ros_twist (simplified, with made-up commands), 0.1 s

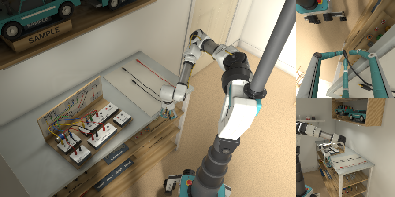R 296 -299 756, -11 -24 -96, 82 -57 5, 25, tips 0 -18 200, 17 10 200, -17 10 200. Base. Camera 284 821 2107, 9 -67 -73, -98 -19 4

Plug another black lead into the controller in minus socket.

twist: {linear: {x: 0.000, y: 0.000, z: 0.000}, angular: {x: 0.00, y: 0.00, z: 0.00}}
gripper: {position: 0.016}
thumb: {thumb_x: 0.000, thumb_y: 0.034, thumb_z: 0.000}
index: {index_x: -0.021, index_y: -0.025, index_z: 0.000}
middle: {middle_x: 0.011, middle_y: -0.012, middle_z: -0.001}
cmd_vel: {linear: {x: 0.000, y: 0.000}, angular: {z: 0.00}}
